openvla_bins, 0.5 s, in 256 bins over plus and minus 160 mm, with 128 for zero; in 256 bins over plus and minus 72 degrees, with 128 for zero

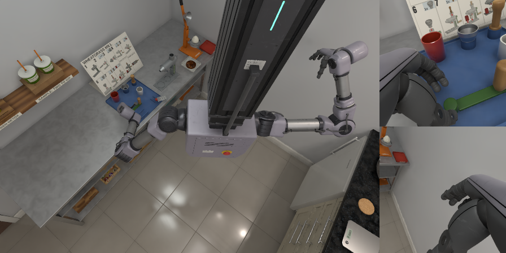R 622 -294 1104, -6 46 88, 2 -89 46, 96, tips 15 -12 123, 26 105 124, 5 106 125, -16 106 122, -40 102 103. L -442 -124 1634, 16 17 97, 79 56 -23, 40, tips 15 -20 124, 23 -75 125, 5 -74 125, -11 -40 66, -27 -38 60. Base. Camera 1475, 7 -46 -88

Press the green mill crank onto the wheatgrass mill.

128 128 128 128 128 128 255 128 128 128 128 128 128 128 128 128 128 128 128 128 128 128 129 136 148 128 128 128 106 128 128 128 128 128 128 128 128 128 128 128 128 128 128 128 128 128 128
